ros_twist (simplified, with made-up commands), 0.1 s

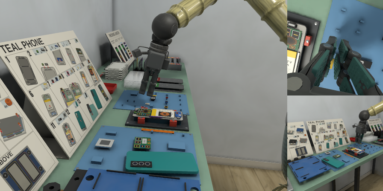R 665 125 70, 20 8 -98, 36 -93 0, 8. Camera 309 859 338, 42 -84 -34, -89 -46 4

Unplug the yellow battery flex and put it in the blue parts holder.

twist: {linear: {x: 0.091, y: -0.212, z: -0.002}, angular: {x: 0.00, y: 0.00, z: 0.00}}
gripper: {position: 0.000}
